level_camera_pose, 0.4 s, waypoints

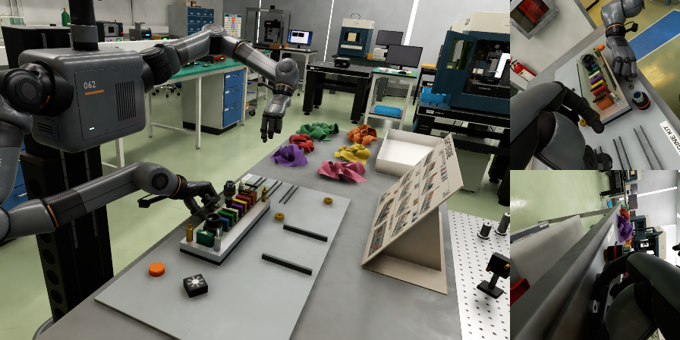R -81 532 875, 65 76 -10, 27 -11 96, 4, tips 17 32 106, 25 62 108, 6 44 65, -13 42 58. L 73 357 1093, 0 100 0, 28 0 96, 14, tips 17 -25 124, 25 -67 124, 6 -44 75, -13 -40 66. Base. Camera 545, 3 40 92, 100 -7 0
R480633469565576490527489596004t500500500i500500500m500500500r500500500 L518589523500600500528500596014t500500500i500500500m500500500r500500500 B500500500

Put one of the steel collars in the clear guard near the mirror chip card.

R476635469531595501510495599002t501503499i500497500r500499501
